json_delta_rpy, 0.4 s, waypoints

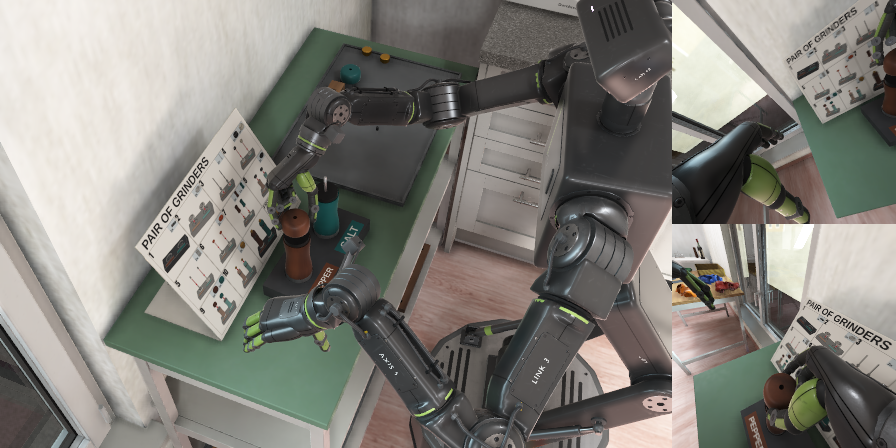R 543 96 985, -27 45 -85, 86 51 0, 32, tips 15 15 124, 15 79 125, 6 45 63, -10 43 56, -22 42 51. L 475 369 1025, 0 0 -100, -100 0 0, 96, tips 15 12 123, 21 -106 124, 4 -106 125, -13 -107 122, -28 -104 102. Base. Camera 260 935 2085, 15 -60 -78, -97 -23 0

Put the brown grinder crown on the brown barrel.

{"right": {"position": {"x": -0.6, "y": -0.4, "z": -21.4}, "grip": 0.17, "thumb": {"thumb_x": 0.3, "thumb_y": 12.3, "thumb_z": -1.2}, "index": {"index_x": 0.9, "index_y": -12.0, "index_z": -1.1}, "middle": {"middle_x": 0.0, "middle_y": 0.0, "middle_z": -0.1}, "ring": {"ring_x": -0.3, "ring_y": -0.5, "ring_z": 0.1}, "little": {"little_x": 0.4, "little_y": 0.0, "little_z": 0.0}}, "left": {"position": {"x": 0.3, "y": 0.1, "z": -0.1}}, "base": {"forward": 0.0, "left": -0.1, "turn_left": 0.0}}
